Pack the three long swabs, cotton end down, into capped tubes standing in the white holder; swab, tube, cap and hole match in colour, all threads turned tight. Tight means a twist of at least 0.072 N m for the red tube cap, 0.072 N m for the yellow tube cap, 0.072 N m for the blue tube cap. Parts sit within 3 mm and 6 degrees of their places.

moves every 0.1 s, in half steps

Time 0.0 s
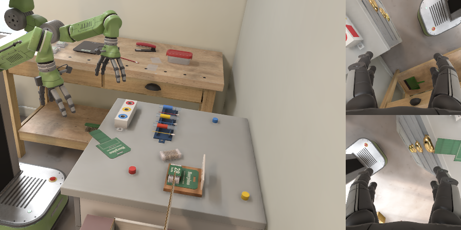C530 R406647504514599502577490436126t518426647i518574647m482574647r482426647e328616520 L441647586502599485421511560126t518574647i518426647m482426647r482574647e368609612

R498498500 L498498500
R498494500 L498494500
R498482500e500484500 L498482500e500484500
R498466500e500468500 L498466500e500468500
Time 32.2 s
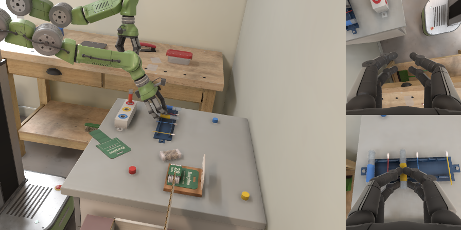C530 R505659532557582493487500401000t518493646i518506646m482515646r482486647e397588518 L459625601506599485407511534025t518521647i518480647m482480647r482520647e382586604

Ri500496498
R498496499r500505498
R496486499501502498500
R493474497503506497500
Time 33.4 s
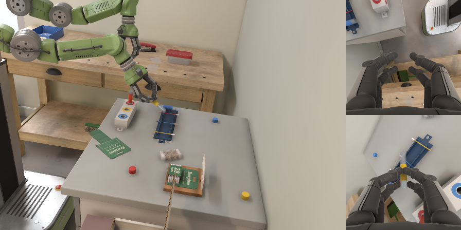C530 R492640528564576488430552451000t518493646i518506646m482515646r482486646e379594514 L459625601506599485407511534025t518521647i518480647m482480647r482520647e382586604

R451476493549566482500
R450480495549564480500
R448484498551564480500t500502499
R449488500553562479500i500496499
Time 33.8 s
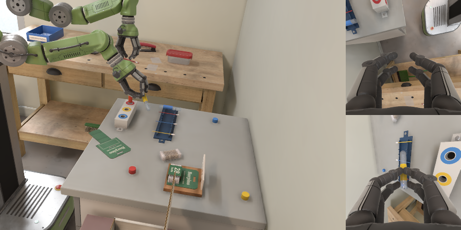C530 R481636527568572484429570510000t518493646i518506646m482515646r482486646e367599512 L459625601506599485407511534025t518521647i518480647m482480647r482520647e382586604

R451490501552562477500
R454494505554560477500
R458496506556558477500
R461498507556558477500
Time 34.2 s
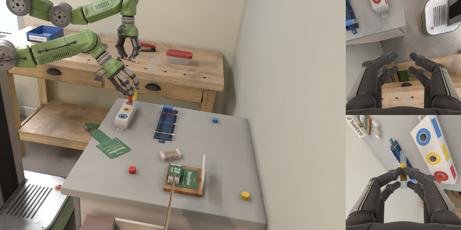C530 R472635528572567481457564564000t518493646i518506646m482515646r482486646e357604510 L459625601506599485407511534025t518521647i518480647m482480647r482520647e382586604

R464502506556558475500
R469504507558556474500
R474504510560554474500
R478506511560552474500
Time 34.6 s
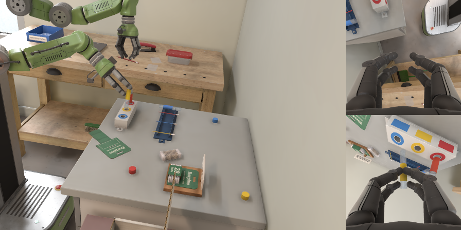C530 R466636530576561478500534594000t518493646i518506646m482515646r482486646e351608508 L459625601506599485407511534025t518521647i518480647m482480647r482520647e382586604

R484506512554546475500
R490506509546540479500
R493504506533528484500
R497502503521516491500
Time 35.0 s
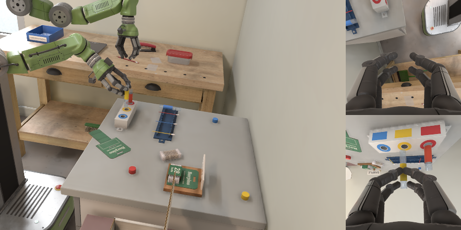C530 R465637532578557476527503596000t518493646i518506646m482515646r482486646e349611508 L459625601506599485407511534025t518521647i518480647m482480647r482520647e382586604

R496502501509508496500
hold
hold
R498498499500500500500
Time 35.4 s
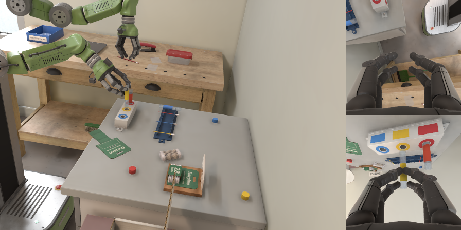C530 R464637532578557475530500595000t518493646i518506646m482515646r482486646e349611508 L459625601506599485407511534025t518521647i518480647m482480647r482520647e382586604

hold
hold
R498500500
hold
hold
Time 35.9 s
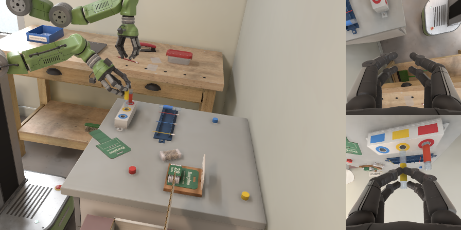C530 R464637532578557475530500595000t518493646i518506646m482515646r482486646e350611508 L459625601506599485407511534025t518521647i518480647m482480647r482520647e382586604

R500504498
R500508498
R498514499
R498520499
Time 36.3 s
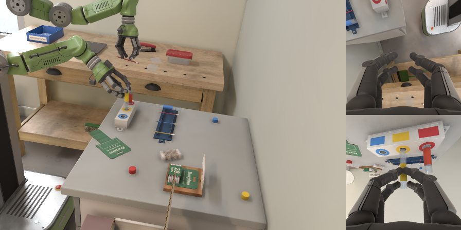C530 R465640532578557475530500595000t518493646i518506646m482515646r482486646e349611508 L459625601506599485407511534025t518521647i518480647m482480647r482520647e382586604

R498524500
R498526500
R498526500
R498522499
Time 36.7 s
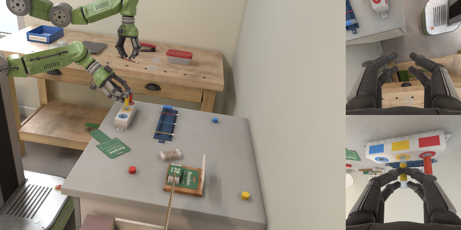C530 R465645532578557475530500595000t518493646i518506646m482515646r482486646e349612508 L459625601506599485407511534025t518521647i518480647m482480647r482520647e382586604

R498518499
R498512499
hold
hold
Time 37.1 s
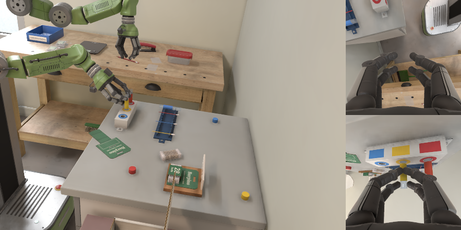C530 R465648532578557475530500595000t518493646i518506646m482515646r482486646e349613508 L459625601506599485407511534025t518521647i518480647m482480647r482520647e382586604

hold
Rt500501499i500498499m500496499r500504499
Rt500496500i500504500m500499500r500500499
Rt500490500i500511500m500503500r500496500
Rt500489500i500513500m500504500r500495500
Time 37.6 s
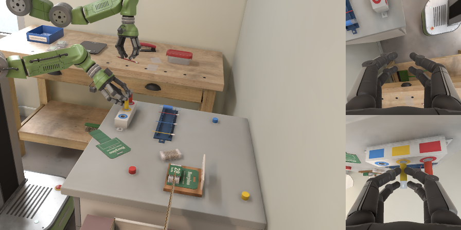C530 R465648532578557475530500595010t518486646i518512646m482516647r482484646e349613508 L459625601506599485407511534025t518521647i518480647m482480647r482520647e382586604

Rm500504500r500495501
Rr500497500
Rm500501500r500499500
hold
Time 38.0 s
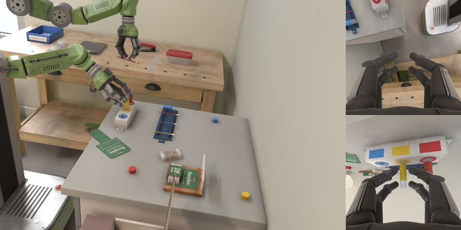C530 R465648532578557475530500595022t518481646i518519646m482519647r482480647e349613508 L459625601506599485407511534025t518521647i518480647m482480647r482520647e382586604

hold
hold
hold
hold
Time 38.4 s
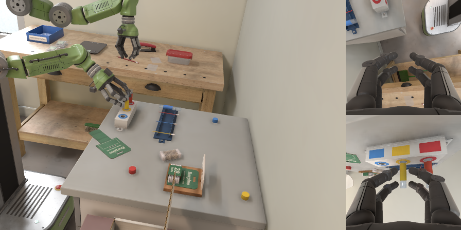C530 R465648532578557475530500595023t518481646i518519646m482519647r482480647e349613508 L459625601506599485407511534025t518521647i518480647m482480647r482520647e382586604

hold
hold
R500488500t500497501i500503501m500503500r500498500
R502474501
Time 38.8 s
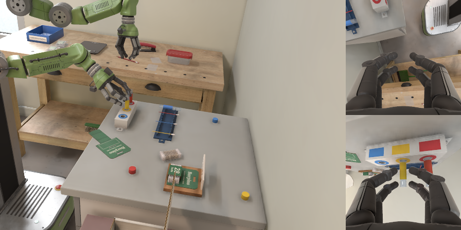C530 R465646532578557475530500595025t518479647i518521647m482521647r482480647e349613508 L459625601506599485407511534025t518521647i518480647m482480647r482520647e382586604

R510454506495494503500t500498500i500502500m500502500r500498500
R518440508485486508500
R527438510470474513500
R531446511456462521500
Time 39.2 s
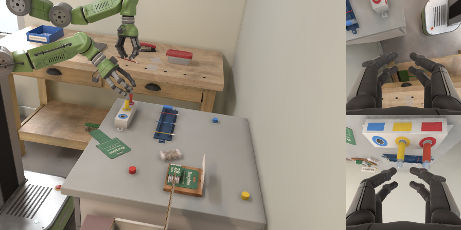C530 R470635534577559477515517597027t518478646i518522646m482522647r482478647e354610510 L459625601506599485407511534025t518521647i518480647m482480647r482520647e382586604

R535462510442450526500
R539480509433442530500
R542492511431436529500
R544500512433434528500
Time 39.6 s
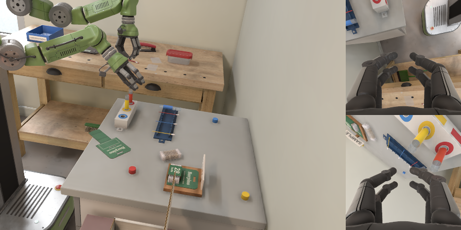C530 R479631537573565480468559575027t518478646i518522646m482522647r482478647e363604515 L459625601506599485407511534025t518521647i518480647m482480647r482520647e382586604

R548506513433432528500
R551510517433430528500
R552516519435428528500
R552522521437426527500
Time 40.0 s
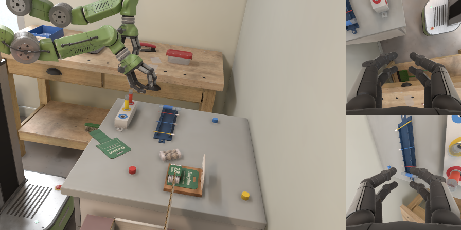C530 R490634541568571484430570514027t518478646i518522646m482522647r482478647e375598519 L459625601506599485407511534025t518521647i518480647m482480647r482520647e382586604

R551526523438424525500
R549528523440424522500
R545530524441422522500
R541532525443422522500e560452521 Le502502500
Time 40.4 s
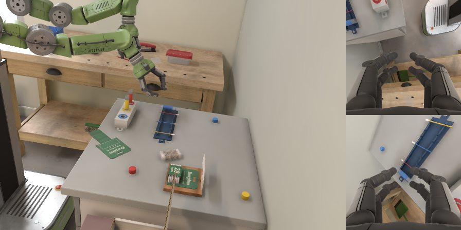C530 R500640546564576487429552453028t518478646i518522646m482522647r482478647e388591523 L459625601506599485407511534025t518521647i518480647m482480647r482520647e382586604

R535532525445420519500
R530532524446420517500
R521530520452426515500e542476515
R512524516460438513500e533484511
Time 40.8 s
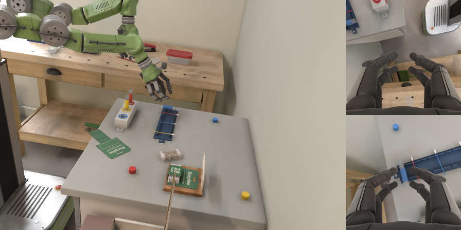C530 R507648551559581492470512405028t518478646i518522646m482522647r482478647e399582527 L459625601506599485407511534025t518521647i518480647m482480647r482520647e382587604

R504516509473456508500e522492507 Le502494500
R501506504484474504500
R498502499492488502500
R496502499496494501500e504504501
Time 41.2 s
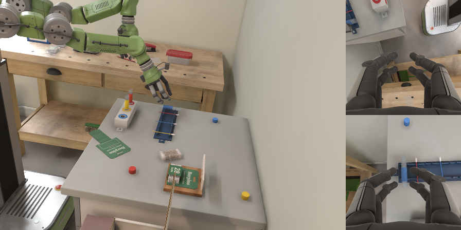C530 R508650553557582493487500401028t518478646i518522646m482522647r482478647e402581528 L459625601506599485407511534025t518521647i518480647m482480647r482520647e382586604

Re502504500
hold
hold
hold
R497502497
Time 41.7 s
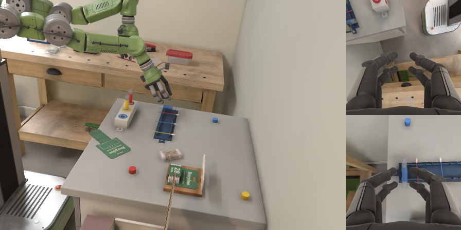C530 R508650553557582493488500401028t518478646i518522646m482522647r482478647e402581528 L459625601506599485407511534025t518521647i518480647m482480647r482520647e382586604

R497504497
R497510495
R495518495
R495524495
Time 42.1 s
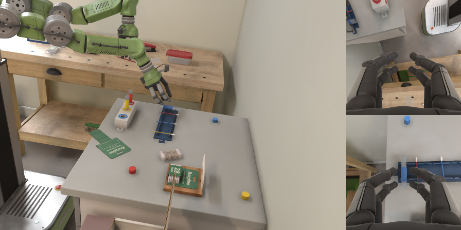C530 R508653552557582493488500401028t518478646i518522646m482522647r482478647e402582528 L459625601506599485407511534025t518521647i518480647m482480647r482520647e382586604

R495524497
R495522497
R497516497
R497510497
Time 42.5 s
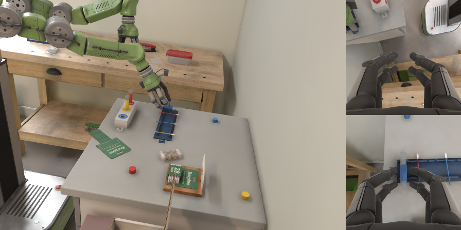C530 R508658552557582493488500401028t518478646i518522646m482522647r482478647e403583528 L459625601506599485407511534025t518521647i518480647m482480647r482520647e382586604

R497508497
R498502499
hold
hold
Rt500504500i500496500m500495500r500505500
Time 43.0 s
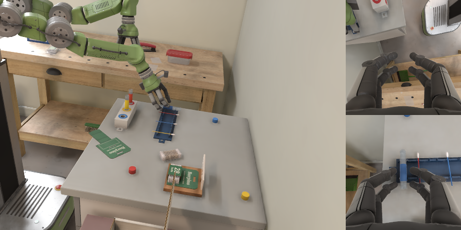C530 R508659552557582493488500401028t518478646i518522646m482522647r482478647e403583529 L459625601506599485407511534025t518521647i518480647m482480647r482520647e382586604

hold
Rt500504500i500496500m500495500r500505500
Rt500504500i500496500m500495500r500505500
Rt500504500i500496500m500495500r500505500
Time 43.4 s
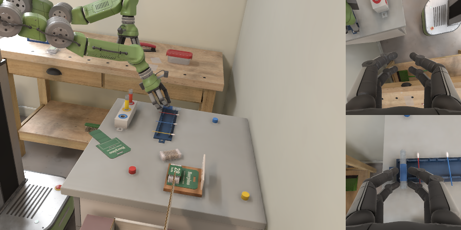C530 R508659552557582493488500401018t518483646i518517646m482516647r482484647e403583529 L459625601506599485407511534025t518521647i518480647m482480647r482520647e382586604

Rt500504500i500496500m500495500r500505500
Rt500504500i500496500m500499499r500500499
Rt500504500i500496500m500500499r500500499
Rt500504500i500496500
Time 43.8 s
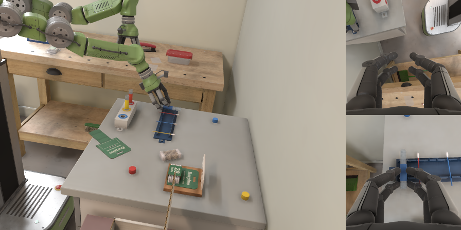C530 R508659552557582493488500401008t518488646i518513646m482515647r482484647e403583529 L459625601506599485407511534025t518521647i518480647m482480647r482520647e382586604

Rt500504500i500495500
Rt500504500i500495500
Rt500504500i500495500
Rt500504500i500495500
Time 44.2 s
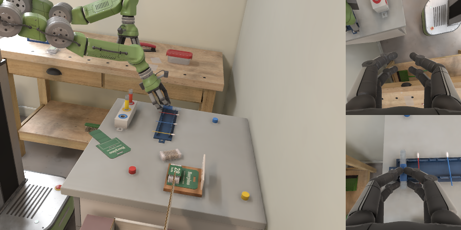C530 R508659552557582493488500401000t518493646i518508647m482516647r482484647e403583529 L459625601506599485407511534025t518521647i518480647m482480647r482520647e382586604

Rt500502499i500496498m500495498r500505498
Rt500504497i500493496m500491497r500509497
Rt500501498i500496497m500495498r500505498
Ri500497498r500504499
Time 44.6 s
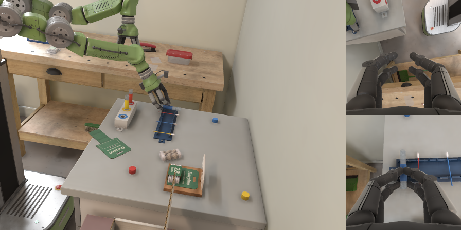C530 R508659552557582493488500401000t518494646i518506646m482515646r482486646e403583529 L459625601506599485407511534025t518521647i518480647m482480647r482520647e382586604

hold
hold
hold
hold
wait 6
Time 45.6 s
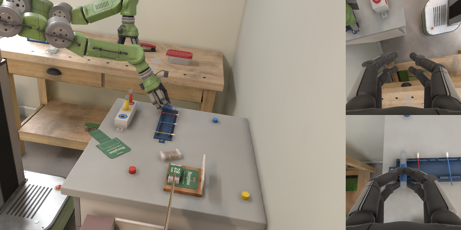C530 R508659552557582493488500401000t518493646i518506646m482515646r482485646e403583529 L459625601506599485407511534025t518521647i518480647m482480647r482520647e382586604

R495496497
R495488495502502500500
R492476492506506499500
R486460485514518497500
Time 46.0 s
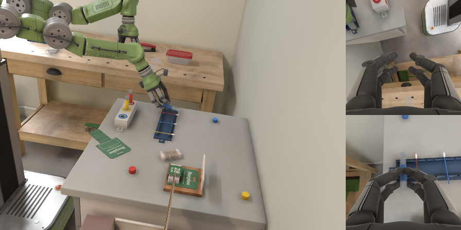C530 R507657551557582493486502401000t518493646i518506646m482515646r482485646e402584528 L459625601506599485407511534025t518521647i518480647m482480647r482520647e382586604

R478450478521532493500
R470448470532548488500
R465452463540560487500
R457458459546566485500
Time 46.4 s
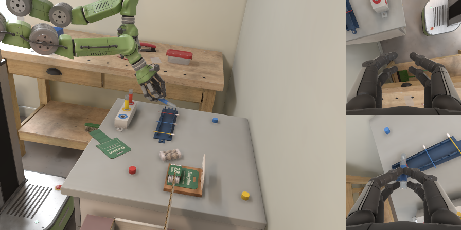C530 R502646546561579492456525414000t518493646i518506646m482515646r482485646e391590523 L459625601506599485407511534025t518521647i518480647m482480647r482520647e382586604

R455464457548566485500
R451470456547566483500
R450472454549568482500
R446478455551566482500
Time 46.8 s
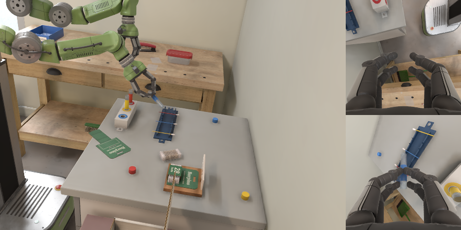C530 R492639536566575489429556458000t518493646i518506646m482515646r482485646e378597517 L459625601506599485407511534025t518521647i518480647m482480647r482520647e382586604

R444480456551564482500
R445484457553564481500
R445488459553564479500
R446492461555562479500
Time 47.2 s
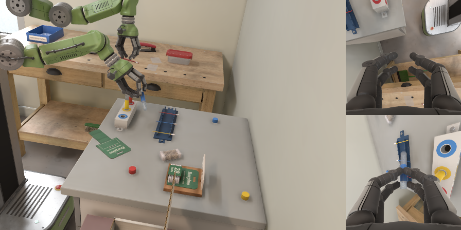C530 R479635526570569485435572524000t518493646i518506646m482515646r482485646e364603511 L459625601506599485407511534025t518521647i518480647m482480647r482520647e382586604

R449494465555560479500
R451496468555560479500
R454500472554558477500
R460500477556556477500
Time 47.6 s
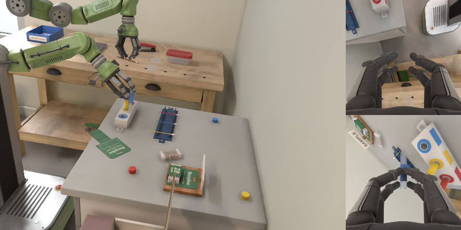C530 R469635520574565481467559574000t518493646i518506646m482515646r482485646e352608507 L459625601506599485407511534025t518521647i518480647m482480647r482520647e382586604

R463502482558556476500
R470504486558556476500
R475506491558554474500
R483506496554548475500
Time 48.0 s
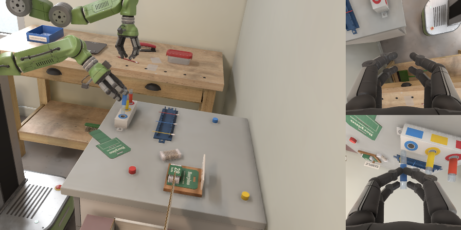C530 R464636517577560477510523597000t518493646i518506646m482515646r482485646e345611505 L459625601506599485407511534025t518521647i518480647m482480647r482520647e382586604

R487508499547540481500
R494506499534528486500
R496502499521518491500
R496502501509508496500
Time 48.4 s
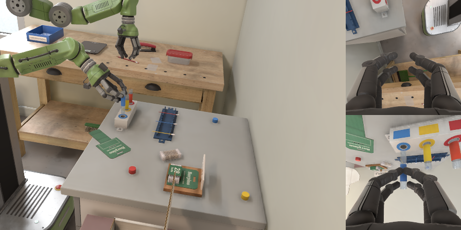C530 R463637517578558476530500596000t518493646i518506646m482515646r482485646e343613504 L459625601506599485407511534025t518521647i518480647m482480647r482520647e382586604

hold
hold
R498498499500502500500
hold
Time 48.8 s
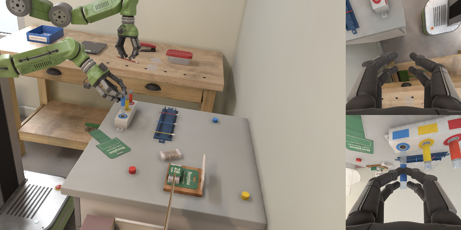C530 R462637517578558475530500595000t518493646i518506646m482515646r482485646e343613504 L459625601506599485407511534025t518521647i518480647m482480647r482520647e382586604

R498498499500500500500
hold
hold
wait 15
R498500500
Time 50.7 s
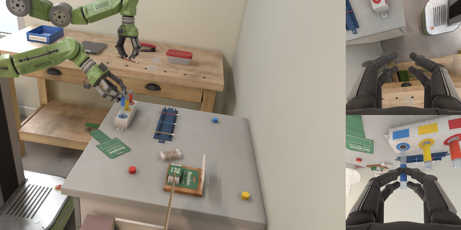C530 R462637517578558475530500595000t518493646i518506646m482515646r482485646e343613504 L459625601506599485407511534025t518521647i518480647m482480647r482520647e382586604

R498502500
R498508500
R500512500
R500518500500498498500
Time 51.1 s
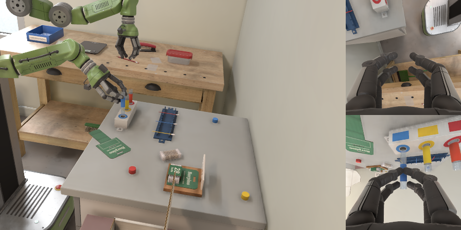C530 R463639517578558475530500595000t518493646i518506646m482515646r482485646e343613504 L459625601506599485407511534025t518521647i518480647m482480647r482520647e382586604

R498522499
R498524499
R498526500
R498526500
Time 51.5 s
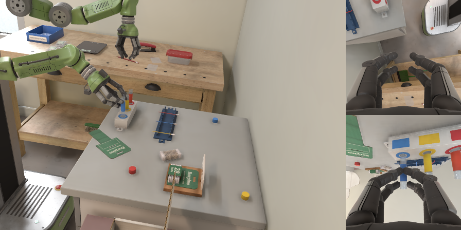C530 R463644517579557476530500596000t518493646i518506646m482515646r482485646e342614504 L459625601506599485407511534025t518521647i518480647m482480647r482520647e382586604

R498522500
R498516500
R498508500
hold
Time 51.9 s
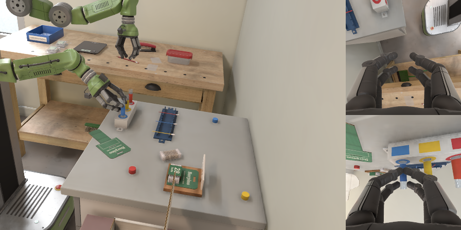C530 R463648518579557476530500596000t518493646i518506646m482515646r482485646e342615504 L459625601506599485407511534025t518521647i518480647m482480647r482520647e382586604

R498500499
hold
hold
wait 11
Rt500499500i500500499m500497499r500503499
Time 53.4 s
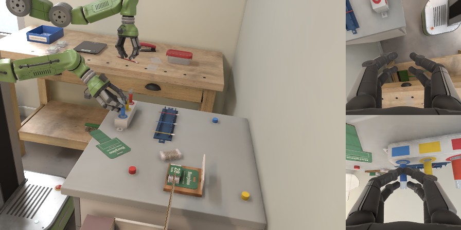C530 R463648517579557476530500596000t518493646i518506646m482515646r482485646e342615504 L459625601506599485407511534025t518521647i518480647m482480647r482520647e382586604

Rt500494501i500507501m500501500r500499500
Rt500489501i500512501m500504501r500496500
Rt500489500i500512501m500505500r500496500
Rt500493500m500504500
